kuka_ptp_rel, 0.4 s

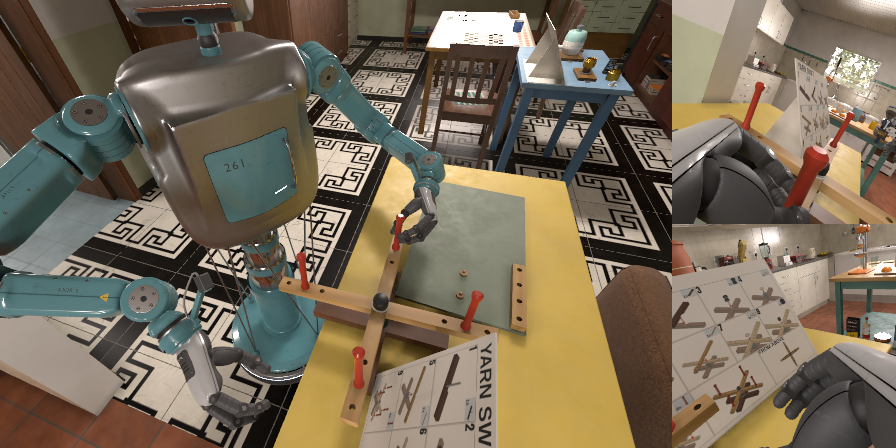R joints 64 65 -86 120 6 -44 141, 519 -206 141, 40 66 -64, 85 -52 0, 39, tips 15 20 124, 21 74 125, 4 74 125. L joints -6 43 1 108 109 -48 -1, 401 215 129, -7 -92 -39, -99 11 -9, 9, tips 16 -34 124, 21 -59 125, 4 -58 125. Torso joints 363. Base. Camera 759 -207 678, -60 41 -69, 59 81 -4

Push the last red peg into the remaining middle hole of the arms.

R: GRIP(39.0)
L: PTP_REL {A1 1.43, A2 5.61, A3 -0.32, A4 5.71, A5 -3.68, A6 2.10, A7 11.10}
L: GRIP(16.2)
L: SET_thumb({thumb_x -0.6, thumb_y 3.8, thumb_z 0.4})
L: SET_index({index_x -0.6, index_y -4.9, index_z 0.2})
L: SET_middle({middle_x 0.2, middle_y -4.7, middle_z 0.3})
